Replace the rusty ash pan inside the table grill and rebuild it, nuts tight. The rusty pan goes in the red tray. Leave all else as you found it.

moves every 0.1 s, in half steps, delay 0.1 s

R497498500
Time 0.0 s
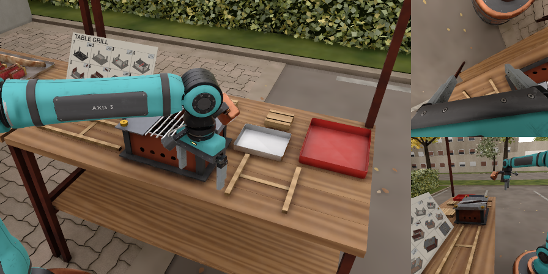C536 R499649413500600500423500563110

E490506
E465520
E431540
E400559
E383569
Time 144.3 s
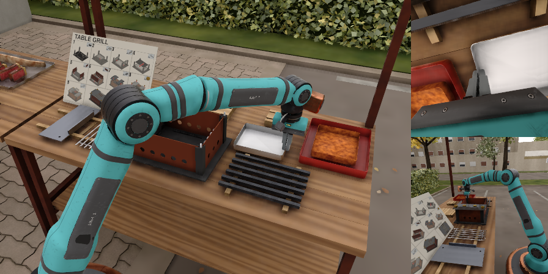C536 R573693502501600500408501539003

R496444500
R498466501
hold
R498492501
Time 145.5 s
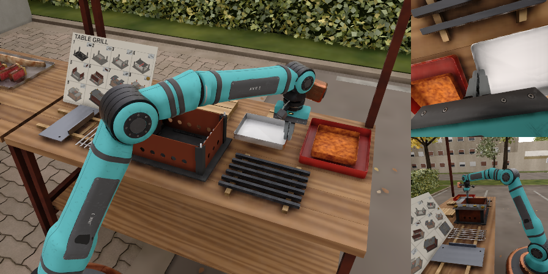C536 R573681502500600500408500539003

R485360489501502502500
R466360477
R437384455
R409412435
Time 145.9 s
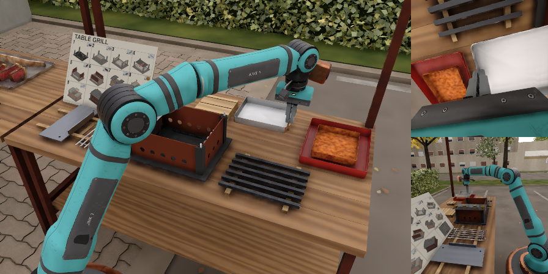C536 R571661500499600500408499540003

R386444416
R373466407
R363480407500502500500
R360486416499502498500
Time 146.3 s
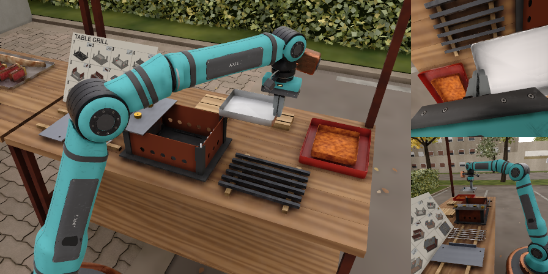C536 R554652487500600500408500540003

R356488442496500491500
R356490474493500484500
R360492508489500476500
R367496531487500473500
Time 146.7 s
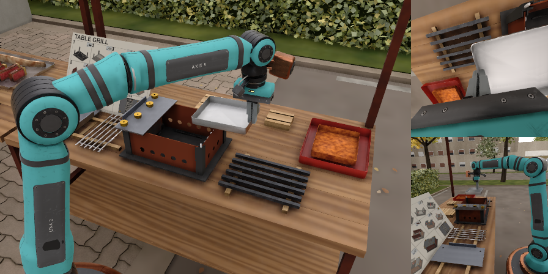C536 R532651478507600497409507540003

R375504544488500473500
R383518546490500474500
R392536545492500478500
R404552540494498483500
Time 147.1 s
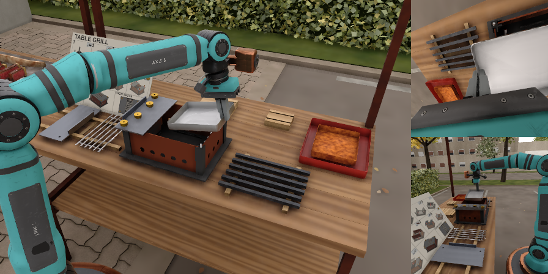C536 R513653485523597490411525539003

R420568532499498492500
R437578525502500504500
R451584519506500515500
R462586513509500522500
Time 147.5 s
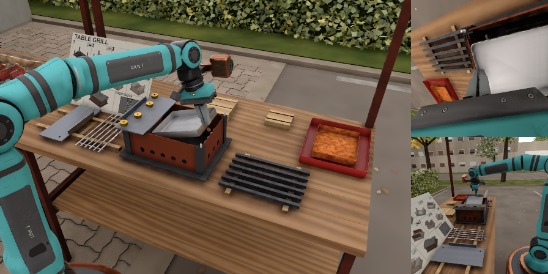C536 R500664490528595488413530538003

R472584510510500522500
R479578507509500520500
R485568505508500516500
R489558504508500514500
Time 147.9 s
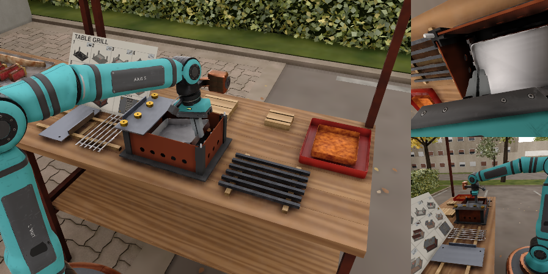C536 R496678492517598492410519539003

R491538502
hold
hold
hold
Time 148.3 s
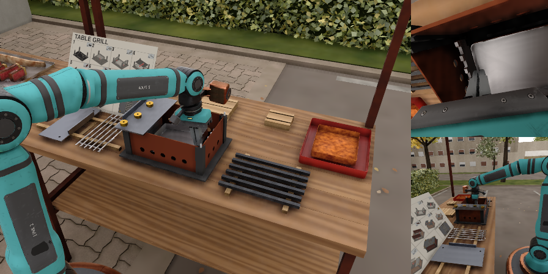C536 R495684493513599495409514540003

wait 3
R499498498
hold
hold
R500506496
R500516496
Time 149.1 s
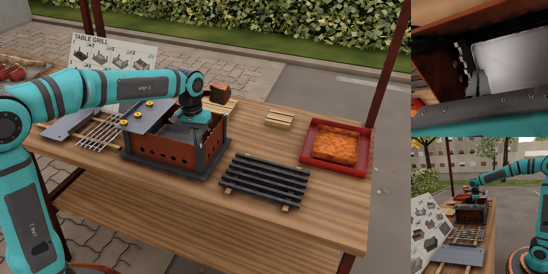C536 R495685492513599495409514540003

R500526496
R499530498
R499534498
R499534498
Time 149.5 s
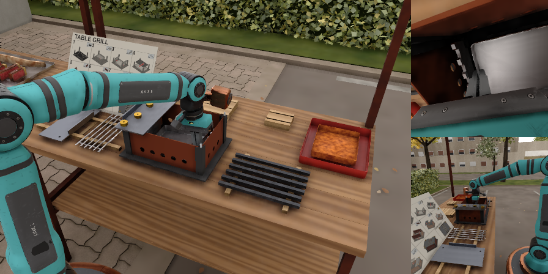C536 R495689492510599496409511540003

R499524498
hold
hold
hold
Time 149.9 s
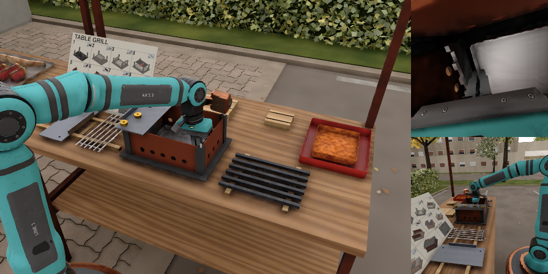C536 R495692492510599496409511540004

R499502498497500495510
R499502498497500495509
R499502498
hold
R497488499
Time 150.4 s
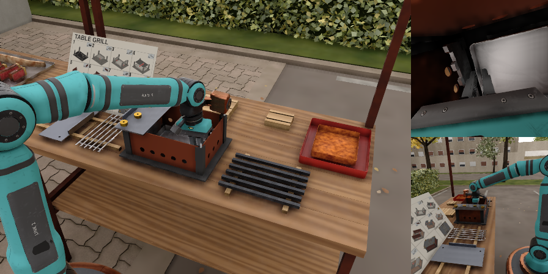C536 R495693492512599495409513540013

R496470502
R493446503
R489422505
R486414504
